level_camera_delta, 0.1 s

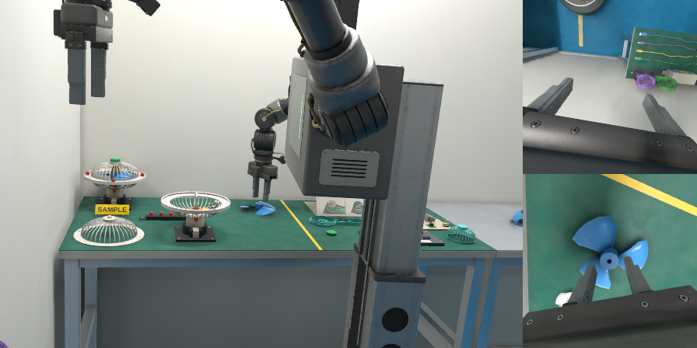R 35 512 1906, 0 100 0, 68 0 -73, 44. L -249 76 799, 0 100 0, 6 0 -100, 110. Base. Camera 1368, 2 22 98, 100 -7 0

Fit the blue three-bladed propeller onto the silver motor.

R499505500500500500500 L500500500
